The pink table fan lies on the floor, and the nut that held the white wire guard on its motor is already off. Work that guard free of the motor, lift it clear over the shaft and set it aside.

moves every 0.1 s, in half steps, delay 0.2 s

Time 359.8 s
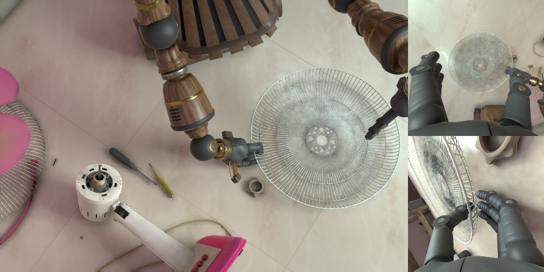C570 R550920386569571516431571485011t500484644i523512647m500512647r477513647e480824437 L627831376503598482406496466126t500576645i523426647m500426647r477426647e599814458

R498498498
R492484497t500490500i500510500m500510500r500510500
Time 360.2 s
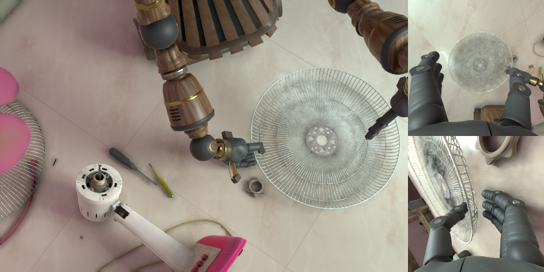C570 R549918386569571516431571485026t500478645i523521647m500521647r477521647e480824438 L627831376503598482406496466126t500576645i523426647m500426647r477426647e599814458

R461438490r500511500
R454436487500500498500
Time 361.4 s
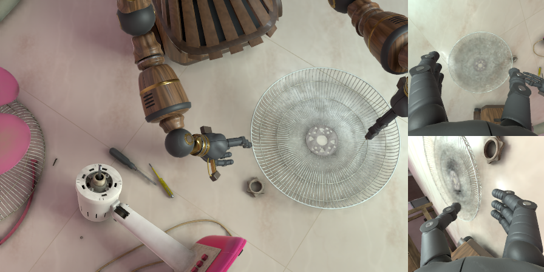C570 R534898382569571516431571485059t500461645i523538647m500538647r477538647e465827448 L627831376503598482406496466126t500576645i523426647m500426647r477426647e599814458

hold
hold
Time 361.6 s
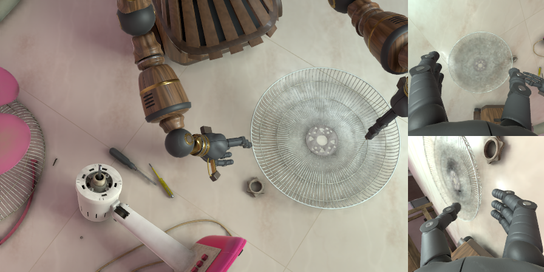C570 R534898382569571516431571485059t500461645i523538647m500538647r477538647e465827448 L627831376503598482406496466126t500576645i523426647m500426647r477426647e599814458

hold
hold
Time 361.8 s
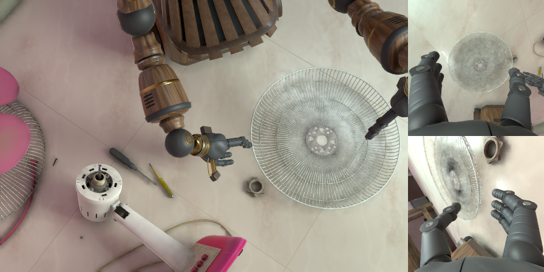C570 R534898382569570516431571485059t500461645i523538647m500538647r477538647e465827448 L627831376503598482406496466126t500576645i523426647m500426647r477426647e599814458

done
